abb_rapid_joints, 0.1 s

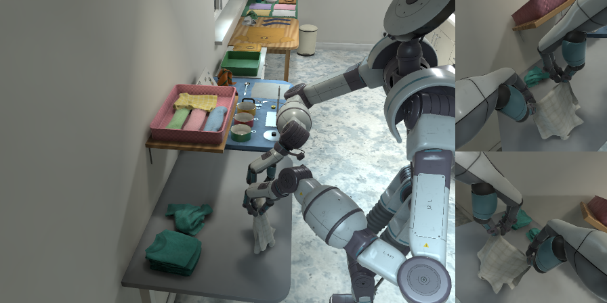R joints 66 27 -80 124 20 -85 75, 517 114 934, 3 10 -99, 96 27 6, 0, tips 21 54 151, 30 70 155, 6 65 153. L joints 19 59 -23 133 37 -63 38, 512 234 933, 3 -11 -99, -97 25 -5, 0, tips 22 -52 151, 28 -70 154, 6 -66 153. Torso joints 536. Base. Camera 456 1285 1892, 13 -82 -56, -99 -15 -1
T_ROB_R: MoveAbsJ [66.2,27.2,-80.5,124.3,19.5,-85.1,75.3], vmax, fine, tool0;
T_ROB_R: g_MoveTo 0.0;
T_ROB_R: Set_thumb [21.4,53.9,150.9];
T_ROB_R: Set_index [30.2,69.7,154.7];
T_ROB_R: Set_middle [6.0,64.8,152.5];
T_ROB_L: MoveAbsJ [18.6,58.8,-22.9,133.2,37.0,-63.4,38.3], vmax, fine, tool0;
T_ROB_L: g_MoveTo 0.0;
T_ROB_L: Set_thumb [22.0,-51.8,151.3];
T_ROB_L: Set_index [28.5,-70.4,154.4];
T_ROB_L: Set_middle [5.9,-66.1,152.7];
Set_torso [536.4];
Set_base [0.0,0.0,0.0];

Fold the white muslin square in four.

T_ROB_R: MoveAbsJ [65.6,27.5,-80.5,122.8,18.6,-82.8,74.9], vmax, fine, tool0;
T_ROB_R: Set_thumb [24.9,77.5,140.0];
T_ROB_R: Set_index [29.0,48.7,145.6];
T_ROB_R: Set_middle [6.5,58.6,149.4];
T_ROB_L: MoveAbsJ [19.0,57.7,-23.7,131.4,36.1,-62.5,37.3], vmax, fine, tool0;
T_ROB_L: Set_thumb [24.8,-76.5,140.2];
T_ROB_L: Set_index [28.7,-50.5,146.2];
T_ROB_L: Set_middle [6.5,-59.3,149.5];
Set_base [-0.1,0.0,0.0];
